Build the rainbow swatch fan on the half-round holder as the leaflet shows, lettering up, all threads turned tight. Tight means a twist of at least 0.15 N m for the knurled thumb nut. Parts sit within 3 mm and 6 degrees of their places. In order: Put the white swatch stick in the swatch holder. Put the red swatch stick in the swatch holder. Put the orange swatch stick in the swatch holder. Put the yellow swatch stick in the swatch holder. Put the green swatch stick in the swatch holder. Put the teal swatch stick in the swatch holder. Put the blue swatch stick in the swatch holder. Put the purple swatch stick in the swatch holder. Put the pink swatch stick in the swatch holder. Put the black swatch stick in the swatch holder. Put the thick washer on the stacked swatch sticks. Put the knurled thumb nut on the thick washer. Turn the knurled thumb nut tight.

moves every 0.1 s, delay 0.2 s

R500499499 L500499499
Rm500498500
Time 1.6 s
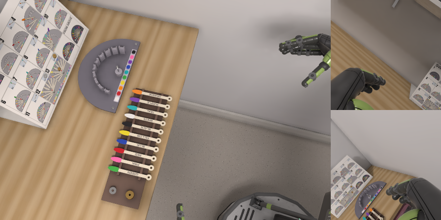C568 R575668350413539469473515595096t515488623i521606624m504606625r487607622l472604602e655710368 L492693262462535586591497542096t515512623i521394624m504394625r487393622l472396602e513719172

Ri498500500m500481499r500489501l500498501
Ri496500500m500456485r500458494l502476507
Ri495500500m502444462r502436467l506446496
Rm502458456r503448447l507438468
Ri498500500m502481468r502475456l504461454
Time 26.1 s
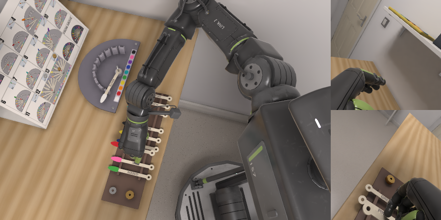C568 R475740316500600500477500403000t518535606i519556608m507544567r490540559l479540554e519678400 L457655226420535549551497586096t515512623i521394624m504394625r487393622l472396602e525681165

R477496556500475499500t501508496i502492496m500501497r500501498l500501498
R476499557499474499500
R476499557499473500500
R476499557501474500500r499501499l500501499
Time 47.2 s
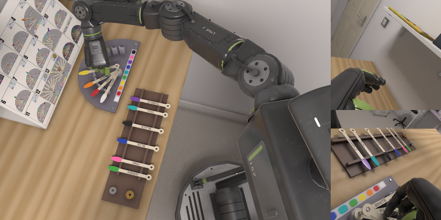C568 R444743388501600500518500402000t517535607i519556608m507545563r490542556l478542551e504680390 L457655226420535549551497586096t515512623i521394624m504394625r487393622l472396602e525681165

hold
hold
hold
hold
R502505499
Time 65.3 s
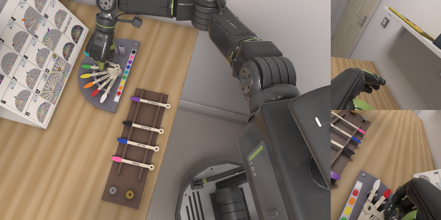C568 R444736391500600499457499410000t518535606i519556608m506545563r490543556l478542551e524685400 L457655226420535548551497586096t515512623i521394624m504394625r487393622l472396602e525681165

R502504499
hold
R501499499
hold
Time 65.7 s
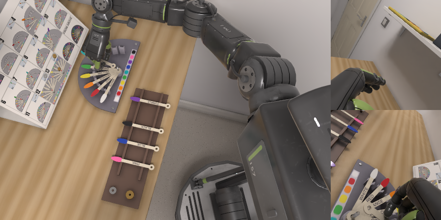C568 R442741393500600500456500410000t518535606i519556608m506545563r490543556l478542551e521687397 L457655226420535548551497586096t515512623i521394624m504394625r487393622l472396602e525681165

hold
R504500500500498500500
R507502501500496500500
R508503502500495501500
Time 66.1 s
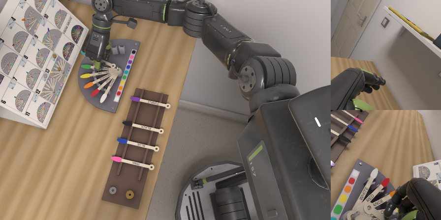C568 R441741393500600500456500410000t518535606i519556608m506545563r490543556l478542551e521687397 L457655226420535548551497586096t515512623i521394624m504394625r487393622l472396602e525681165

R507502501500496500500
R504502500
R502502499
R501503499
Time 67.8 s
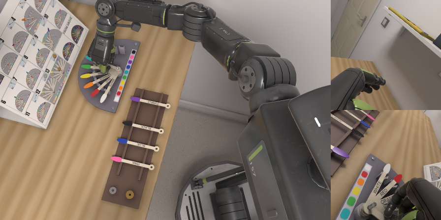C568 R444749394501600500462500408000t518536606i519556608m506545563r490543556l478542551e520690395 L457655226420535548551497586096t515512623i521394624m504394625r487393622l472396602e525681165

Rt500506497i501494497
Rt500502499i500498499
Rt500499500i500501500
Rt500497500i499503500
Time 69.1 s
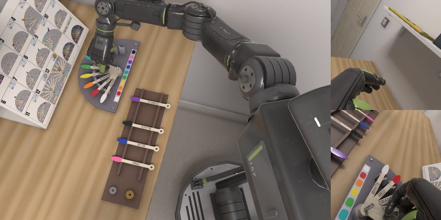C568 R444746394500600500462500408005t518533606i519560607m506545563r490543556l478542551e520690396 L457655226420535549551497586096t515512623i521394624m504394625r487393622l472396602e525681165

R521477456500498501500m500500506r500497504l500500505
R527490444500497500500m500500502r500498504l500499504e526489513
R530497438499497499500m500500502l501499504e521492509
R529498437499497500500m500500502e516494506
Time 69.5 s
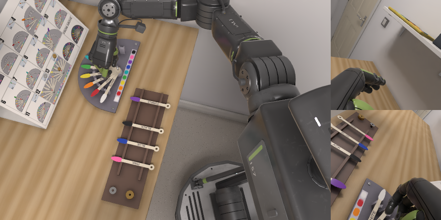C568 R451735380500600501464501407005t518533606i518561607m507544571r490540561l478540556e529684402 L457655226420535549551497586096t515512623i521394624m504394625r487393622l472396602e525681165

R529499437499497500500r500500502
R529499437499497500500m500500502l500500501
R529499437499497500500m500500502r500501501
R529499437499497501500r500501501
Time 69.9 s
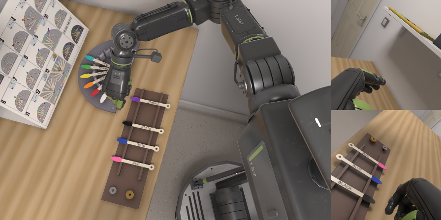C568 R463735353500600501468501405005t518533606i518561607m507543573r490539565l479539559e536681405 L457655226420535548551497586096t515512623i521394624m504394625r487393622l472396602e525681165

R527504441499498501500
R523510449499498500500
R515520467
R508529484
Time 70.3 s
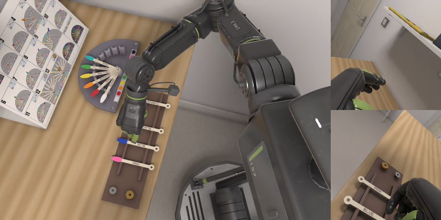C568 R475736327500600500472500404005t518533606i518561607m507543574r490540566l478539560e535687402 L457655226420535548551497586096t515512623i521394624m504394625r487393622l472396602e525681165

R504529495
R502522500
R501511500
hold
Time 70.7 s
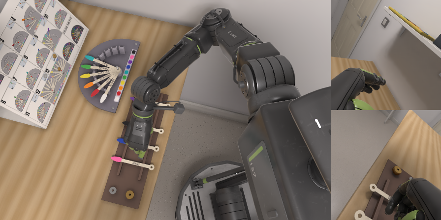C568 R478748320501600500473500404005t518533606i518561607m507543574r490540566l478539560e535697397 L457655226420535549551497586096t515512623i521394624m504394625r487393622l472396602e525681165

hold
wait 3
R500499501
hold
hold
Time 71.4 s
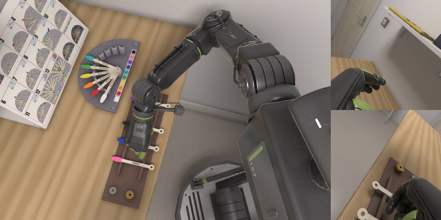C568 R478750320500600500473500404005t518533606i518561607m507543574r490540566l478539560e536698397 L457655226420535549551497586096t515512623i521394624m504394625r487393622l472396602e525681165

hold
R502505500
R503510501500499500500
R503510500
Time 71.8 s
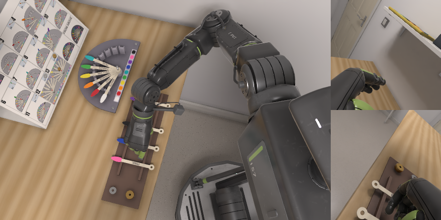C568 R478750321500600500473500404005t518533606i518561607m507543574r490540566l478539560e536698397 L457655226420535548551497586096t515512623i521394624m504394625r487393622l472396602e525681165

R502507500t500505500i501496500
R501504500
Ri500496500
Ri500496501
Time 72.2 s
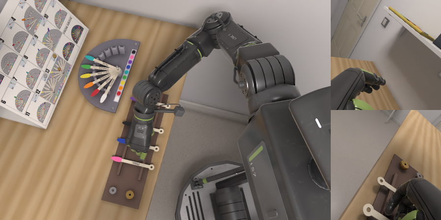C568 R479754321500600500474500404002t518535606i518559607m507543574r490540566l478539560e537699396 L457655226420535549551497586096t515512623i521394624m504394625r487393622l472396602e525681165

Rt500499499i500499500
Rt500502497i500497498m500500497r500500498l501501498
Rt500505496i501495497r500500497
Rt501506497m500500497l501501497
R501499500t501507497i501494498m500500497r500500497
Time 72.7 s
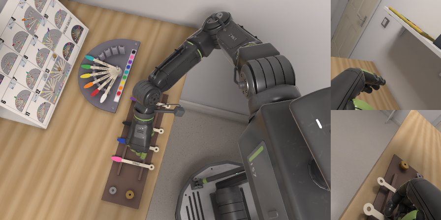C568 R479754321500600499474500404000t518535606i519557607m507543574r490540565l479539559e537699396 L457655226420535549551497586096t515512623i521394624m504394625r487393622l472396602e525681165

R501489500m500500497r500500497l500500498
R500476501t501508497m500500497l500500498
R499463504i501493497m500500497r500500497l500500498
R497458509500502500500
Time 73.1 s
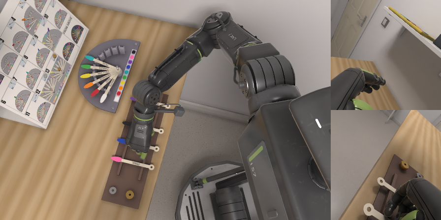C568 R479753321501600500474500404000t518536606i519557607m507544570r490540562l479540556e536698396 L457655226420535549551497586096t515512623i521394624m504394625r487393622l472396602e525681165

R489466525500505500500m500500497r500501497l500501498e502473515
R481478543500508500500e507468516
R475490555500510500500m500500497l500501498e510469515
R473496560501512500500m500501498r499501498l500501498e510477510
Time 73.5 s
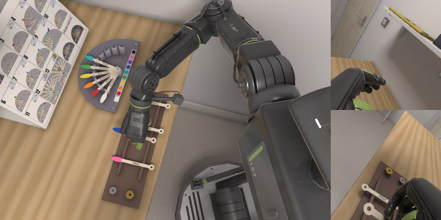C568 R476737326500600500470500405000t518536607i519556608m507544566r490540559l479540554e535688402 L457655226420535549551497586096t515512623i521394624m504394625r487393622l472396602e525681165

R473499561501512500500
R472499561500511500500
R472500560501511500500m500501499r500502499
R473499560501512500500
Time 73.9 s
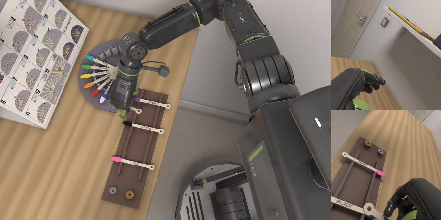C568 R466734348500600500457500410000t518536607i519556608m507544564r490541557l478541552e540678407 L457655226420535549551497586096t515512623i521394624m504394625r487393622l472396602e525681165

R473499560501512500500
R474500558501511500500
R477503551501510500500
R481507541501508500500
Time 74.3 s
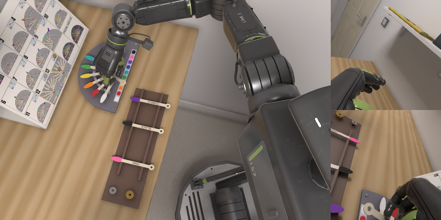C568 R451735378500600499440499420000t518536607i519556608m507545563r490543556l478542551e538679406 L457655226420535549551497586096t515512623i521394624m504394625r487393622l472396602e525681165

R489512524501505500500
R497515508
R501510501
hold
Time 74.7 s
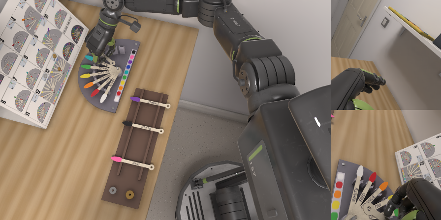C568 R443737395500600499431499427000t518536607i519556608m507545562r490543556l478542551e530683403 L457655226420535548551497586096t515512623i521394624m504394625r487393622l472396602e525681165

hold
hold
R504501499501499501500
R508503498501498501500
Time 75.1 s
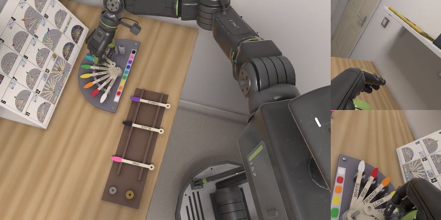C568 R443741396500600500431500428000t518536607i519556608m507545562r490543556l478542551e530685402 L457655226420535548551497586096t515512623i521394624m504394625r487393622l472396602e525681165

R509503498500498500500
R507501499
R504501499500499500500
R502502499
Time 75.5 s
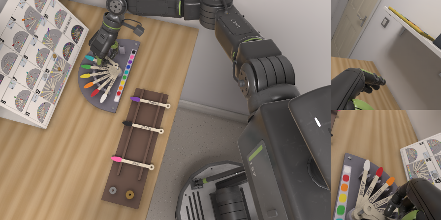C568 R445742396500600500432500426000t518536607i519556608m507545562r490543556l478542551e532685403 L457655226420535548551497586096t515512623i521394624m504394625r487393622l472396602e525681165

R501504499
R501503499
R502501499
hold
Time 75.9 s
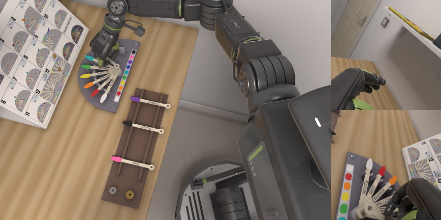C568 R446744396500600500433500426000t518536607i519556608m507545562r490543556l478542551e532685402 L457655226420535548551497586096t515512623i521394624m504394625r487393622l472396602e525681165

R501499499
hold
hold
R501503499
R501507499
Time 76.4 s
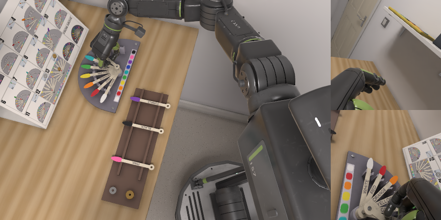C568 R446745396500600500433500426000t518536607i519556608m507545562r490543556l478542551e532686402 L457655226420535548551497586096t515512623i521394624m504394625r487393622l472396602e525681165

R501508499
R501506499
R502503500
hold
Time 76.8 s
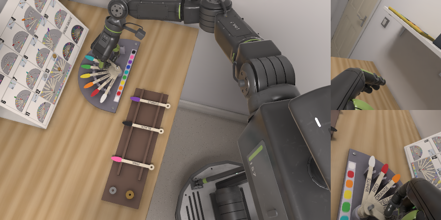C568 R446747396500600500433500426000t518536607i519556608m507545562r490543556l478542551e532688401 L457655226420535548551497586096t515512623i521394624m504394625r487393622l472396602e525681165

hold
R501499499
Rt500506497i501494497
Rt500502499i500498499
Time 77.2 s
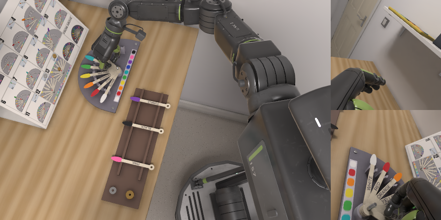C568 R446749396500600500433500426000t518536607i519556608m507545562r490543556l478542551e532688401 L457655226420535548551497586096t515512623i521394624m504394625r487393622l472396602e525681165

Rt500499500i500501500
Rt500497500i499504500
Rt500496500
Rt500498500
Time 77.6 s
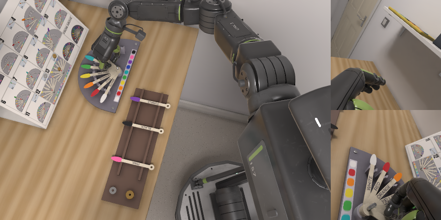C568 R446749396500600500433500426001t518535607i519557608m507545562r490543556l478542551e532688401 L457655226420535548551497586096t515512623i521394624m504394625r487393622l472396602e525681165

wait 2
R501497499
R501488499
R502477499i500501500m500499502r500499502l500499501e504486507
R509468493500498500500m500498506r500498504l501498503e509477512
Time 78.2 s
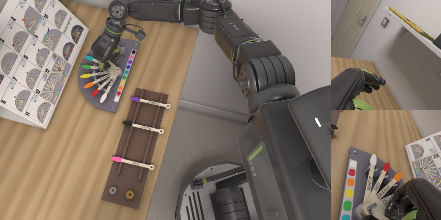C568 R446749396500600500433500426005t518533607i518560608m507545562r490543556l478542551e532688401 L457655226420535549551497586096t515512623i521394624m504394625r487393622l472396602e525681165

R518467484499494500500m500498507r500497505l501498506e516477512
R530477472499490500500m500499507r500499506l500500504e524493507
R539489464500488500500m499500506l500500503e531508502
R545496460500486500500r500500503l500500502
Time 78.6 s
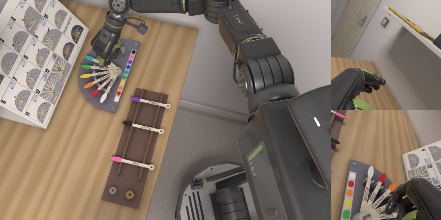C568 R449737393500600500436500423005t518533607i518561608m507543568r490541559l479540554e536680405 L457655226420535549551497586096t515512623i521394624m504394625r487393622l472396602e525681165

R547498458500485499500r500500502
R548499457499485499500r500500502l500500502
R547500458499485499500r500500502
R542506462500487500500m500500501
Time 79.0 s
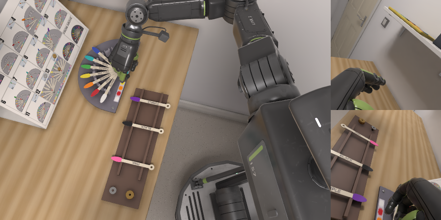C568 R467735376500600501453500412005t518533607i518561608m506543573r490541564l478540558e550684406 L457655226420535549551497586096t515512623i521394624m504394625r487393622l472396602e525681165

R535515468500489500500l501499501
R522523480499493499500
R510528491499497499500e503505497
R503526497
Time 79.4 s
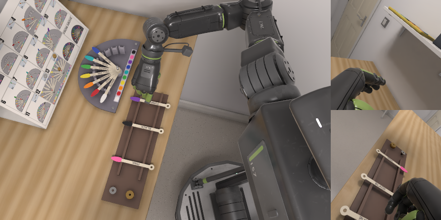C568 R483737362499600501469501405005t518533607i518561608m506543574r490541566l478540559e561689403 L457655226420535549551497586096t515512623i521394624m504394625r487393622l472396602e525681165

R501520499
R501510500
R501502499
R501499499
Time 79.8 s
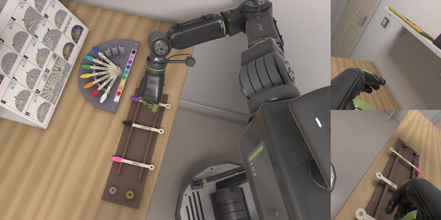C568 R487749358501600500473500404005t518533607i518561608m506543574r490541566l479539560e562691402 L457655226420535549551497586096t515512623i521394624m504394625r487393622l472396602e525681165

hold
R501499500
R501503500
R502508500500499500500
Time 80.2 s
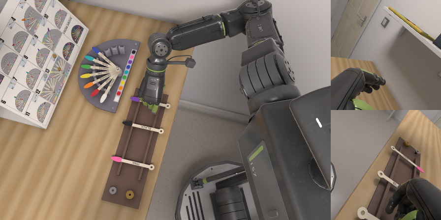C568 R487750358500600500473500404005t518533607i518561608m506543574r490541566l479539560e562692401 L457655226420535549551497586096t515512623i521394624m504394625r487393622l472396602e525681165

R502510500
R502508500t499504500i500495500
R501504499
Rt500504500
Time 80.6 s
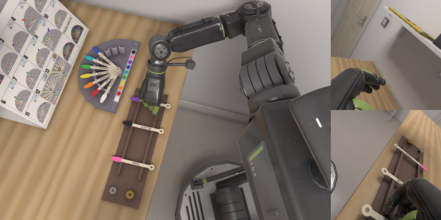C568 R488754359501600500474500403004t518533607i518561608m506543574r490541566l479539560e562693401 L457655226420535548551497586096t515512623i521394624m504394625r487393622l472396602e525681165

Ri500496501
Rt500498499i500499500
Rt501501498i501497498m500501499r500500499l500500499
Rt501504496i501495496m500500497r500500497l500500497
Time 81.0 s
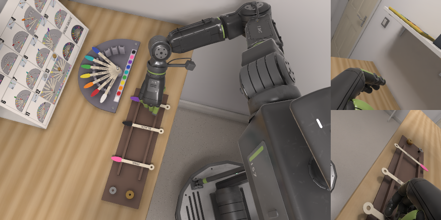C568 R488754358500600500474500403000t517536607i518557608m506543574r490541566l479539560e562693401 L457655226420535549551497586096t515512623i521394624m504394625r487393622l472396602e525681165

Rt501507497i501493497l501500497
R502499501m500500497r500500497
R501491501m500500497r500500497l501501497
R501480500t501508496m500500497
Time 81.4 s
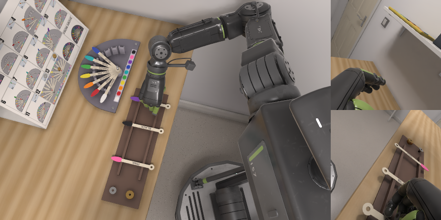C568 R488754358500600500474500403000t518535606i519556607m506543571r490540563l479539557e562693400 L457655226420535548551497586096t515512623i521394624m504394625r487393622l472396602e525681165

R499468500i501493497m500500497r500500497
R497461503500502500500t501509495m500500497r500500497l500500498
R486464513500508500500
R474473524500515500500m500500497r500501497l500500498
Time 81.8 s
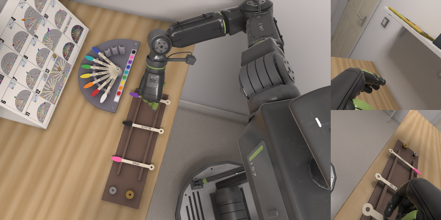C568 R487744359500600500474500403000t518535607i519555607m506543568r490540560l479540554e562691402 L457655226420535549551497586096t515512623i521394624m504394625r487393622l472396602e525681165

R464484534500520500500
R459494540500523500500e482492505
R456499543501525500500m500501498r499501499l500501499e479490506
R456500542501525500500e477490505
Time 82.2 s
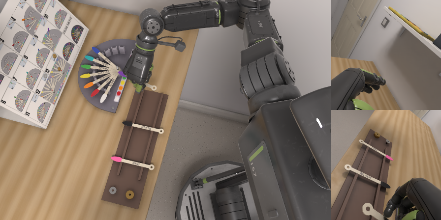C568 R475734371500600499452500413000t518535606i519556608m506543564r490541557l479540552e558688404 L457655226420535549551497586096t515512623i521394624m504394625r487393622l472396602e525681165

R457500541501525501500e475490504
R459499539501524501500m500501500r500502499l500501499e474487504
R465503533501520501500
R472507527501516501500
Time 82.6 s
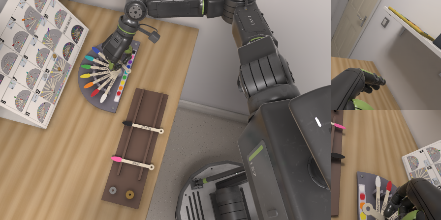C568 R455735389501600499423500436000t518535606i519556608m506544563r490542556l478541551e548683406 L457655226420535548551497586096t515512623i521394624m504394625r487393622l472396602e525681165

R484512516501510501500
R495515505
R501511500
hold
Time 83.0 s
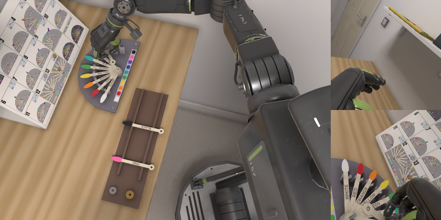C568 R445738399501600499412500452000t518535606i519556608m506545563r490543556l478542551e539681406 L457655226420535548551497586096t515512623i521394624m504394625r487393622l472396602e525681165

hold
hold
hold
hold
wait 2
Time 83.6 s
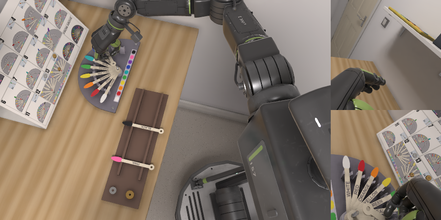C568 R445741399500600500412500453000t518535606i519556608m506545563r490543556l478542551e539682405 L457655226420535548551497586096t515512623i521394624m504394625r487393622l472396602e525681165

hold
R505500497500499500500
R507502496500498500500
R507503497500497500500
R506502498
R504502498500499500500
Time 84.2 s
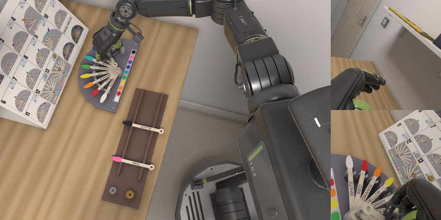C568 R446741398500600500412500452000t518535606i519556608m506545563r490543556l478542551e540683405 L457655226420535548551497586096t515512623i521394624m504394625r487393622l472396602e525681165

R502502499
R501502499
R501503499
hold
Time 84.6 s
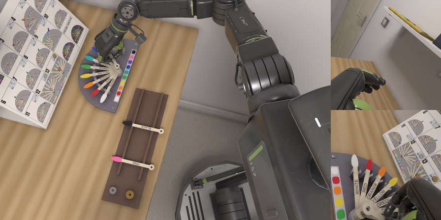C568 R447743398500600500414500450000t518535606i519556608m506545563r490543556l478542551e541684405 L457655226420535548551497586096t515512623i521394624m504394625r487393622l472396602e525681165

hold
hold
R501503499
R501507499
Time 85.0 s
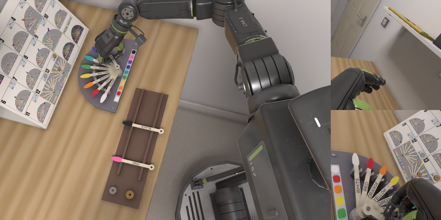C568 R447744398500600500414500450000t518535606i519556608m506545563r490543556l478542551e541684405 L457655226420535548551497586096t515512623i521394624m504394625r487393622l472396602e525681165

R501508499
R501505500
R501502500
R502500499t501508496i502492495
